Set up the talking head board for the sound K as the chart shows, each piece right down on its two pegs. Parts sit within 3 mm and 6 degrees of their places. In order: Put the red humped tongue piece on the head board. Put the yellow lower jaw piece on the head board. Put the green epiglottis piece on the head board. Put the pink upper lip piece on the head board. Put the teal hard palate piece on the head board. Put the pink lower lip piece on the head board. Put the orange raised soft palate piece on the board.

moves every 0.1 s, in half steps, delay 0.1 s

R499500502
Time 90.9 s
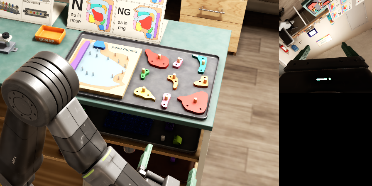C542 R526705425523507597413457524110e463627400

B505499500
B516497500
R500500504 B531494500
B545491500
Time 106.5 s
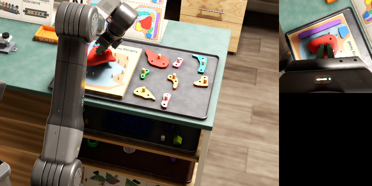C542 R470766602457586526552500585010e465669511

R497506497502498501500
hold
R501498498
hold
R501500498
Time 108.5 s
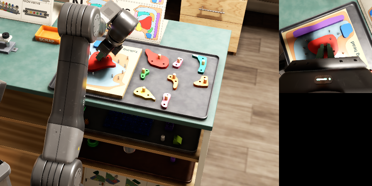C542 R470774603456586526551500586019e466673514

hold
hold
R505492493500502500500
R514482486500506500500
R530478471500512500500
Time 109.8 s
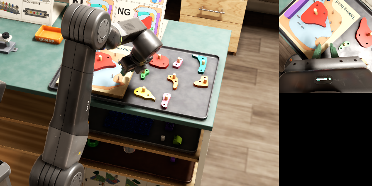C542 R500771576471586542583500556028e473661494

R562500442500526500500
R545504459501520498500
R524514475499512497500
R511514489
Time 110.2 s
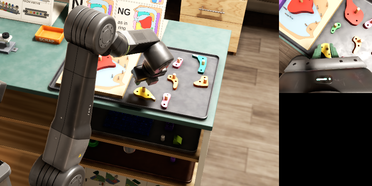C542 R512772565480586547592500540028e476659487

R502508494500502500500
hold
hold
hold
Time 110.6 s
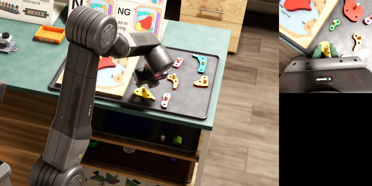C542 R513774564481586547592500538028e477659487

R500512500
R500526500
R500528500
R500518500
R498508499
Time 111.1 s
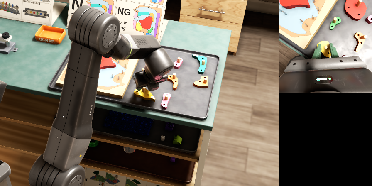C542 R513778565481586547592500538028e478660490

R499502497
hold
hold
R498500499500500500471
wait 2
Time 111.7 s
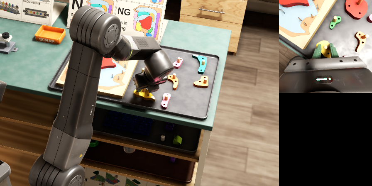C542 R513779565481586547592500538028e479661491

hold
hold
hold
R501494498
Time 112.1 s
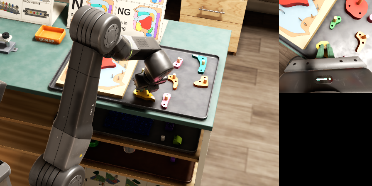C542 R513779565481586547592500538010e479661491

R501480498
R497464501
R491452512500506500500
R486448527500514500500
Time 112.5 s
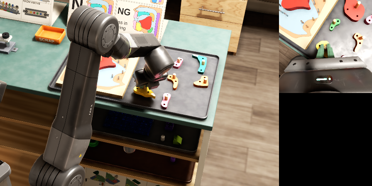C542 R513774565481586547593500538010e477660489

R475456544500524500500
R467468558500530500500
R465482566501534498500
R465492566501534498500
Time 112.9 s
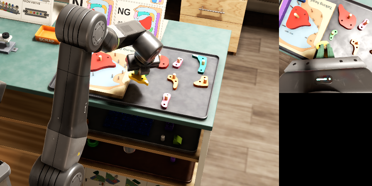C542 R507766576490586549598500520010e470657487

R465496566500536500500
R466498566502536501500
R465498566502536501500
R465498564503534499500
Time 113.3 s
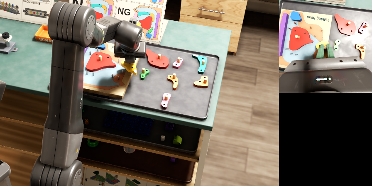C542 R500766591503587550600500494010e464659494

R465498564503534499500
R466498562502534501500
R471498553502530501500
R476502540500524500500
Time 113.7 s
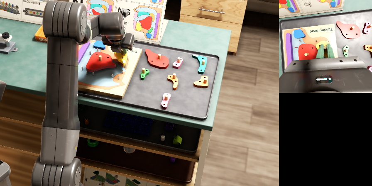C542 R493766603514586548596500472010e458663503

R485508524500516500500
R494512511502508501500
R499510502
hold
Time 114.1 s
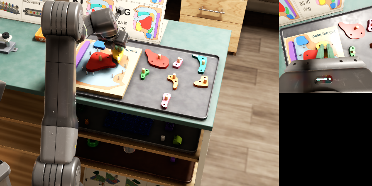C542 R490768610520586546592500460010e456667508

hold
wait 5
R501504496
R501510496501502498500
R501512496
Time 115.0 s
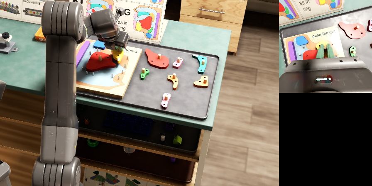C542 R490769610520586546592500460010e456667509

R499510497
R499512497
R499514497
R501514498
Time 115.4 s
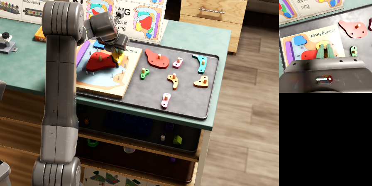C542 R490771610521586546591499459010e456668510

R501510496
R501504496
hold
hold
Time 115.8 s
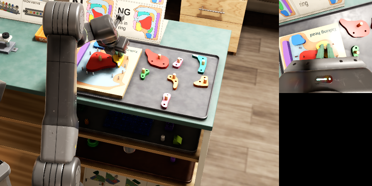C542 R490774610521586546591499459010e456669511

R501498498500500500519
hold
hold
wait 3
R499490497
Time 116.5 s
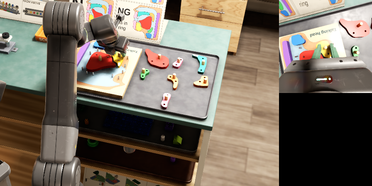C542 R490774610521586546591499459029e456669511

R499476497
R511464489
R531464475500504500500
R549474461500506500500
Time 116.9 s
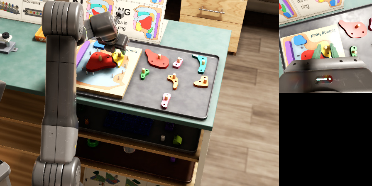C542 R490770609521586546591499459029e456667509

R564488449502508501500
R571496441502510501500
R573498442500510500500
R562506449500508500500
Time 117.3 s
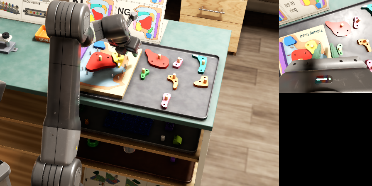C542 R503767599524586546589500454029e461664503

R546518462
R526526478501504498500
R510528491
R501520496
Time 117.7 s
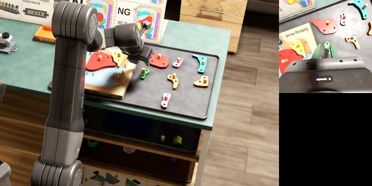C542 R514771591526586545587500450029e465663501

hold
R499500497
hold
hold
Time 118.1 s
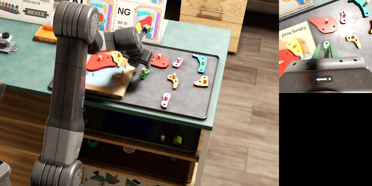C542 R514773591526585545587500450029e466664502

R501514498
R501528498
R500528500
R501518498
R499510497
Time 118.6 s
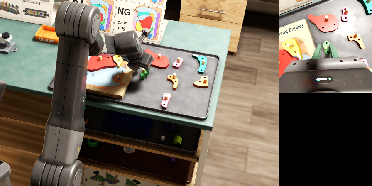C542 R514778591526586545587500450029e466666505

hold
hold
hold
R501498498500498500470
hold
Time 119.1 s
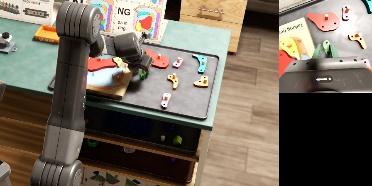C542 R514780591526585545587500450029e467666506

hold
hold
hold
hold
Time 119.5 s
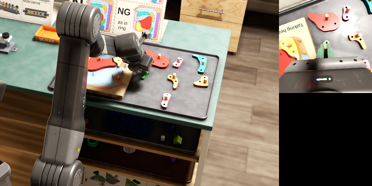C542 R514779591526586545587499451010e467666506

R501488498
R499470497
R490452503500504500500
R474442512500508500500
R452444527500512500500
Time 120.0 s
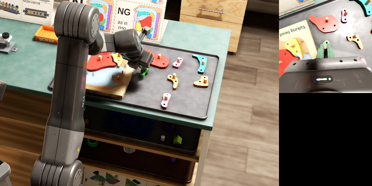C542 R513774592526586545586500450010e465664503

R428456539500518500500
R414472547500522500500
R409484549500522500500
R409490549502522501500
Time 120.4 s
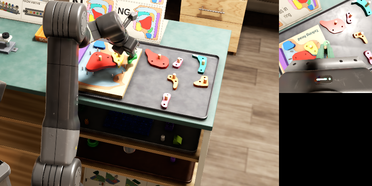C542 R499765599532586540579499439010e457664503

R407496548502524501500
R409498549500524500500
R409500549500522500500
R417500544500520500500
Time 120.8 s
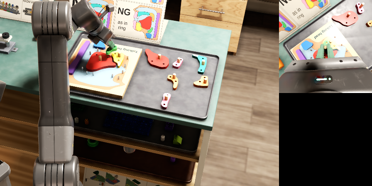C542 R479764611538586534567499426010e447669511

R431504536500518500500
R453512523502512501500
R479522509
R496520500
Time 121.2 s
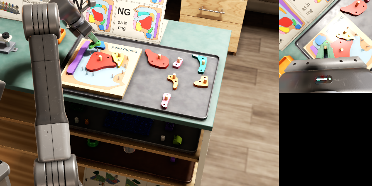C542 R464766619543586529557499418010e439676519

hold
hold
hold
R501504496
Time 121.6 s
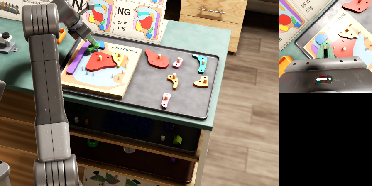C542 R464768619543586529557500418010e439677520

R501510496498502499500
R501512496
R499512497
R501512498
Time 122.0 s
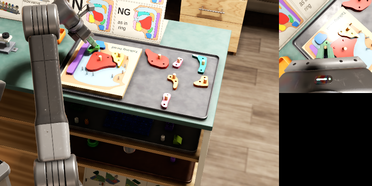C542 R464771619543586528556499417010e438678521

R501514498
R501514496
R501510496
hold
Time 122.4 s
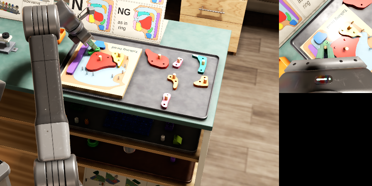C542 R464774619543586529556499417010e438679522

R499500497500500500500
hold
hold
R501498498500500500519
hold
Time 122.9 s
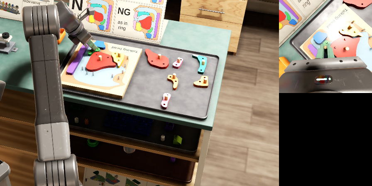C542 R464774619543586529556499417010e438679522

hold
hold
R501494496
R501480496
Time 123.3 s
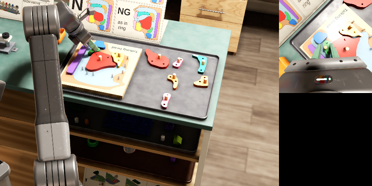C542 R464775619543586528556499417029e438679523

R506464496500502500500
R528462493500510500500
R557470491500520500500
R580484487502530501500
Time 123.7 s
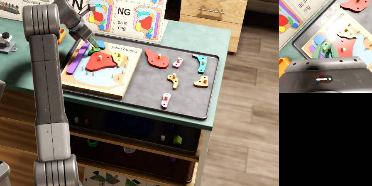C542 R466769619544586527554499416029e439678521

R594492484502536501500
R598498483500536500500
R598498483501536498500
R598498483501536498500
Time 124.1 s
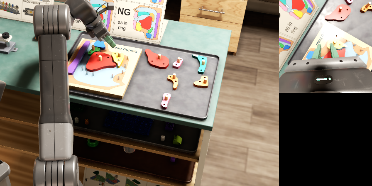C542 R485767616549586516532500405029e447679523

R598496483500538500500
R598498483500538500500
R596498483501536498500
R596498483501536498500
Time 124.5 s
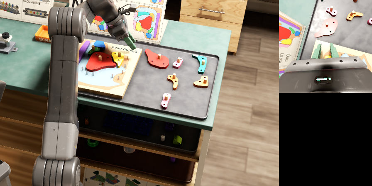C542 R506767613551586502504500400029e457685528

R596498483500536500500
R596500483500536500500
R596498483501536498500
R596498483501536498500
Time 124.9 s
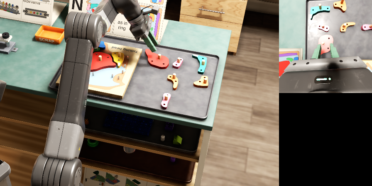C542 R527767610550586488477500403029e468693533

R592500483500534500500
R575510488500528500500
R553522490501520498500
R526528493501510498500
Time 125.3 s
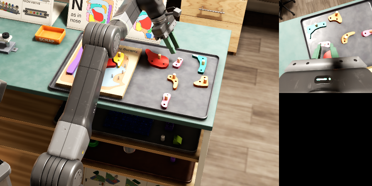C542 R546768607546586476454500411029e479707539

R508526496
R499516497
R499504497500500500500
hold
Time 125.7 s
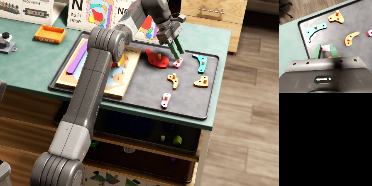C542 R550774606545585474450500413029e482711540

hold
R501512498
R500526500
R501528498
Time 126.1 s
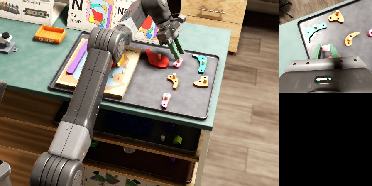C542 R550774606545585474450500413029e482711541

R501520498
hold
R499502497
hold
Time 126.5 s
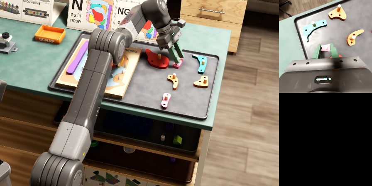C542 R550779607545585474450500413029e482713541

hold
R501498498500500500471
hold
hold
hold
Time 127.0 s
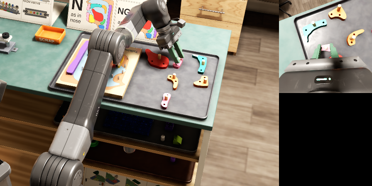C542 R550779607545585474450500413019e482713541

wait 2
R499496497
R499480497
R499462497500498500500
R496448494500492500500
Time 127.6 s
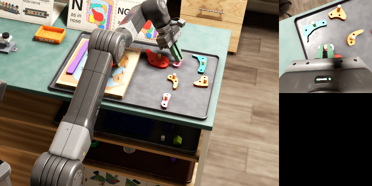C542 R550778607545585474450500413010e482713541

R492446493500484500500
R486454492500474500500
R480470490500466500500
R478484490500464500500
